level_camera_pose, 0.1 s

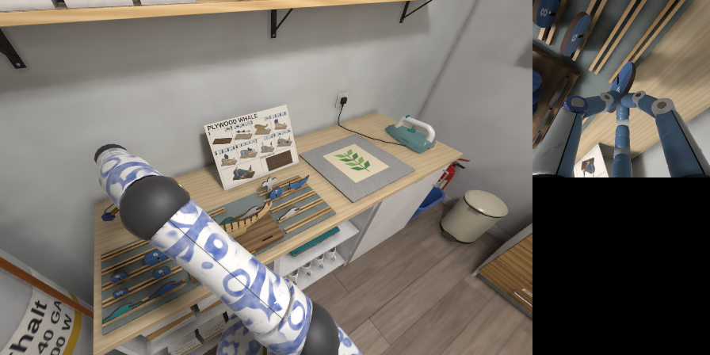R -393 589 448, -3 100 4, -60 -6 80, 0, tips 0 -10 145, 5 6 144, -5 5 144. Base. Camera 731, 0 68 74, 100 0 0
R402647362497600504440494580000t500500500i500500500m500500500 B500500500

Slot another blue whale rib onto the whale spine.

R410640361497600504424496565037t500529479i470480469m531479467
